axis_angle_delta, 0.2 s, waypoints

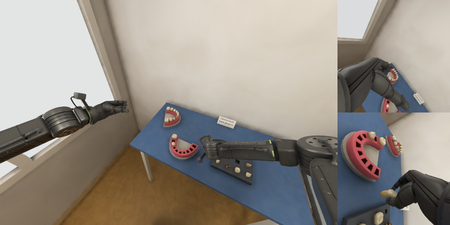R 531 -194 128, 18 -43 -88, 92 40 0, 10, tips 13 24 105, 13 55 105, 6 38 53, -9 36 47, -18 35 42. L 506 208 430, 37 -89 -26, -85 -44 29, 81, tips 13 10 103, 18 -89 104, 3 -89 105, -11 -90 102, -24 -88 86. Base. Camera 137 6 740, 74 4 -67, 6 -100 0

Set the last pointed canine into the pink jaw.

right position: 0.2 3.0 0.0; rotation: 0.00 -0.01 -1.00 12.2; gripper: 0.0; thumb: 0.0 0.9 -0.2; index: 0.1 -0.9 -0.2; middle: 0.0 0.0 0.0; ring: 0.0 -0.1 0.1; little: 0.0 0.0 0.0
left position: 0.0 0.0 0.0
base: 0.0 0.0 0.0
